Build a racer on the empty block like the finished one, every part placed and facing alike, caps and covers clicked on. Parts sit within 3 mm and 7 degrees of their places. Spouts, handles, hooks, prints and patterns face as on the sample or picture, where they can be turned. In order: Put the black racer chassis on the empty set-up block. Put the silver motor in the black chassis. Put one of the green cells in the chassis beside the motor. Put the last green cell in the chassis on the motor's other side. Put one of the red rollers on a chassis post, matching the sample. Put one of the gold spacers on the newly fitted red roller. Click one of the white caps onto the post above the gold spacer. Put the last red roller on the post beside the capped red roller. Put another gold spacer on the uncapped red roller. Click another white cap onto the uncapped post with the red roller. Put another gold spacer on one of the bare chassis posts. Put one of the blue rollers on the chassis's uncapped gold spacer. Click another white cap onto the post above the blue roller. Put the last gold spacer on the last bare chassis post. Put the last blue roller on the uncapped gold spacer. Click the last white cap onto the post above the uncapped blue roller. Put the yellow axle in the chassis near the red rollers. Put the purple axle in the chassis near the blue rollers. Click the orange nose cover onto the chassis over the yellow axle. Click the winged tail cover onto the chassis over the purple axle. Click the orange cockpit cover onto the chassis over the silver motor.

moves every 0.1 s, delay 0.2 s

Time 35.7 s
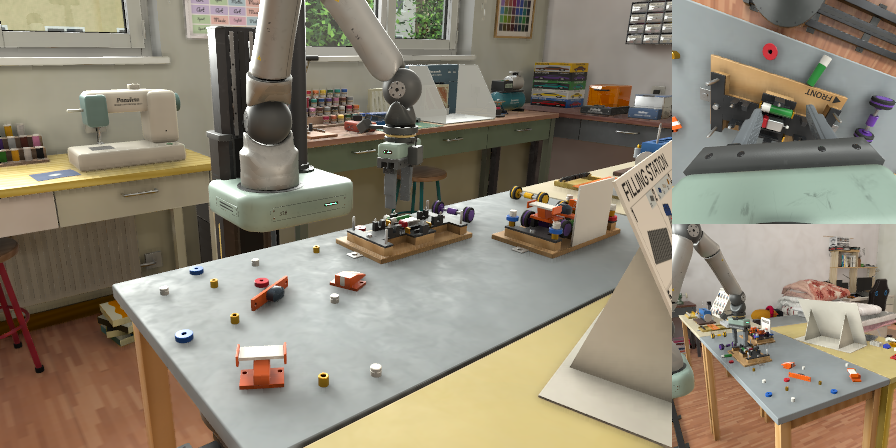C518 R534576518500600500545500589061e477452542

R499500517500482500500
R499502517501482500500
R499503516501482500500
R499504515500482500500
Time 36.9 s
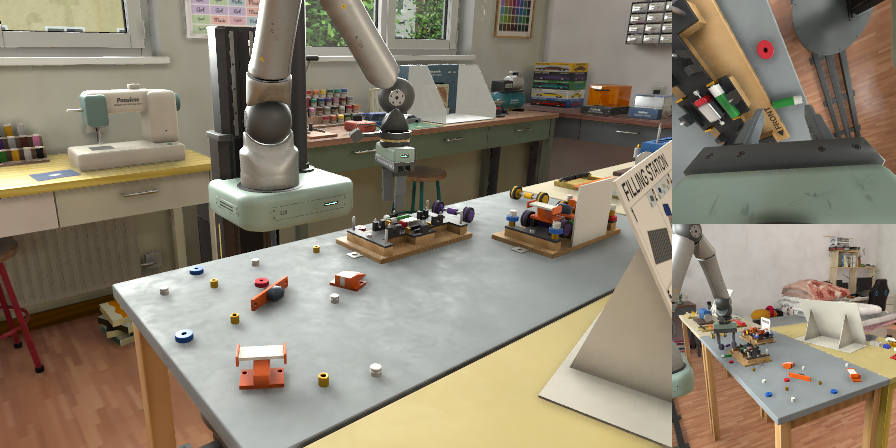C518 R533583535500600500464500593058e478452541

R500503501500495500500
hold
hold
hold
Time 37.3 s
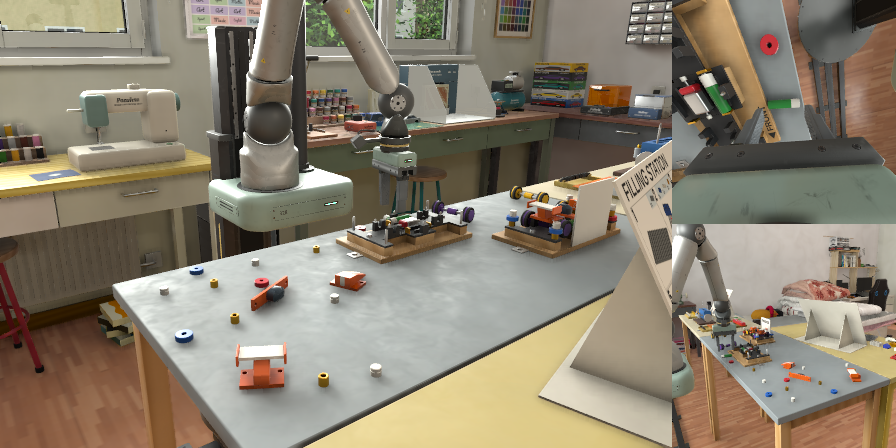C518 R533585536500600500455500589058e480453540

hold
R500509500500502500500
R500516500500503500500
R500515500
R499510500
R499506500
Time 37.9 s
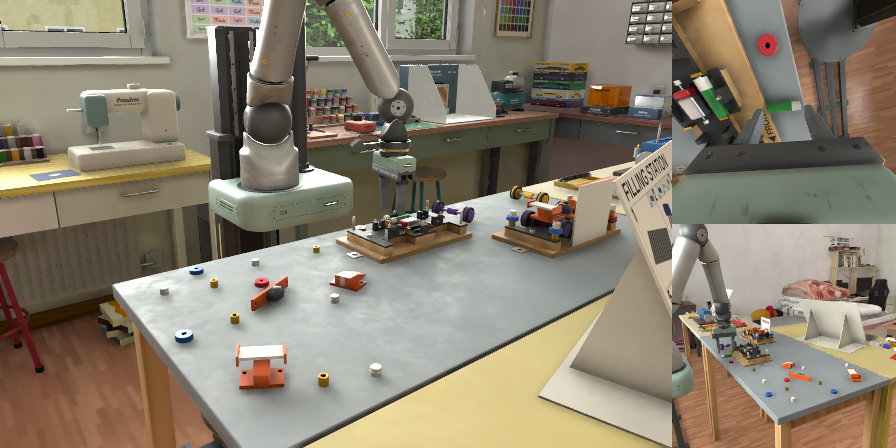C518 R533589536500600500458500591058e483455537

hold
hold
R500500499500500500460
R500500499500500500460
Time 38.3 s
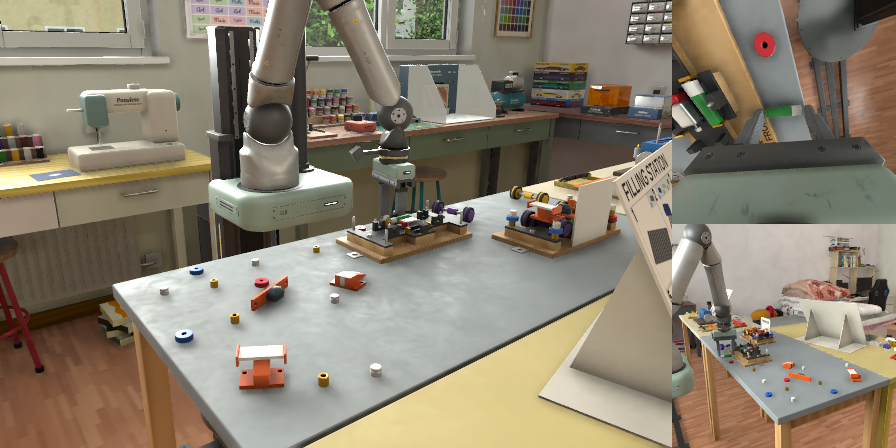C518 R533591536500600500458500591058e485456536

R500500500500500500490
R500500500500500500490
R500500500500500500490
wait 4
R500491500500502500500
R501483499500505500500
